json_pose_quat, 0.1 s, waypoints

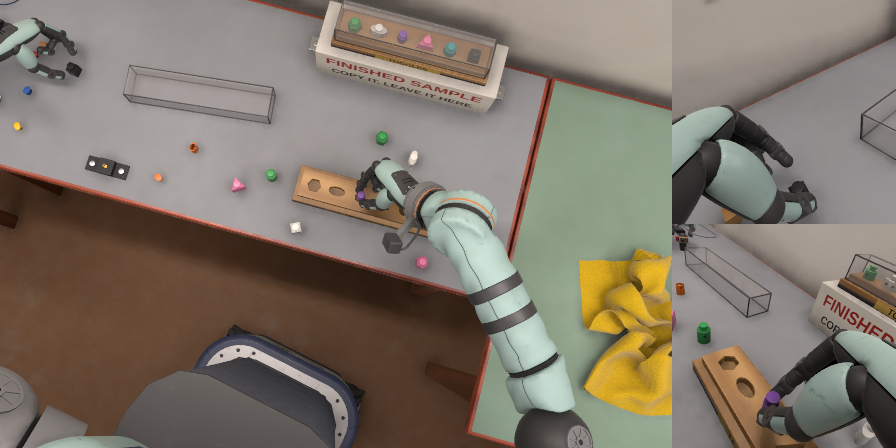R 525 0 55, -33 38 -86, 76 65 0, 2, tips 13 28 105, 13 48 106, 5 37 56. L 508 509 44, 3 -52 -85, -100 -6 0, 16, tips 13 -19 105, 13 -60 105, 5 -37 62. Base. Camera 332 -52 1070, 13 7 -99, 45 -90 0
{"right": {"position": [0.525, 0.000, 0.055], "rotation": [0.238, -0.402, -0.878, -0.106], "gripper": 0.002, "thumb": [0.013, 0.028, 0.105], "index": [0.013, 0.048, 0.106], "middle": [0.005, 0.037, 0.056]}, "left": {"position": [0.508, 0.509, 0.044], "rotation": [0.186, 0.701, -0.659, 0.198], "gripper": 0.016, "thumb": [0.013, -0.019, 0.105], "index": [0.013, -0.060, 0.105], "middle": [0.005, -0.037, 0.062]}, "base": [0.000, 0.000, 0.000]}

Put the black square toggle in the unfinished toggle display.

{"right": {"position": [0.526, 0.001, 0.052], "rotation": [0.240, -0.395, -0.879, -0.117], "gripper": 0.000, "thumb": [0.013, 0.035, 0.103], "index": [0.014, 0.041, 0.104], "middle": [0.005, 0.037, 0.058]}, "left": {"position": [0.508, 0.509, 0.035], "middle": [0.005, -0.037, 0.063]}}
